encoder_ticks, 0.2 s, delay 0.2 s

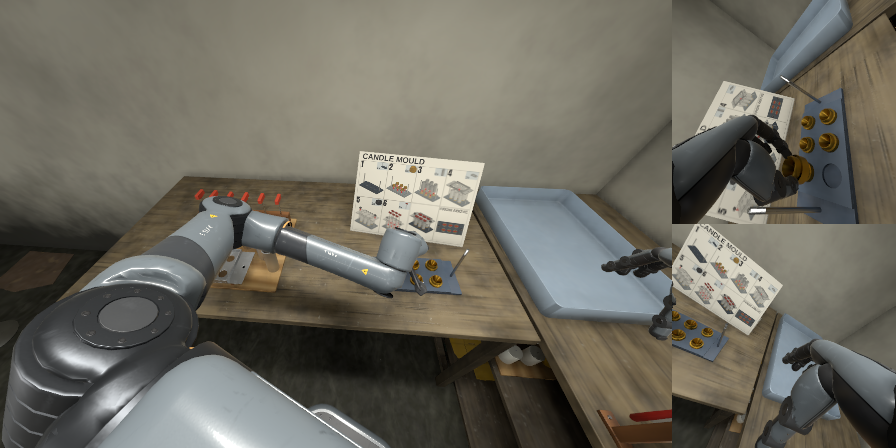R joints 2 90 6 130 73 -65 36, 515 -329 298, 0 -1 -100, 99 15 -1, 96, tips 17 -13 122, 29 106 123, 6 107 125, -18 107 121. L joints 55 48 -78 116 17 -72 59, 557 42 122, 21 26 -94, -88 47 -7, 14, tips 17 -25 123, 25 -66 125, 6 -45 64, -14 -42 57. Torso joints 629. Base. Head 27 45. Camera 123 37 647, 63 32 -70, 46 -89 0
2066,3067,2114,3528,2884,1303,2453,96,17,-13,122,29,106,123,6,107,125,-18,107,121,2674,2589,1158,3368,2246,1230,2715,14,17,-25,123,25,-66,125,6,-45,64,-14,-42,57,629,0,0,2048,2356,2556

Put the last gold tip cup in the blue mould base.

2065,3066,2117,3528,2884,1303,2452,96,17,-13,122,29,106,124,6,107,125,-18,107,121,2632,2544,1110,3282,2166,1283,2757,0,20,-45,118,23,-46,118,6,-45,64,-13,-42,57,629,0,0,2048,2356,2556
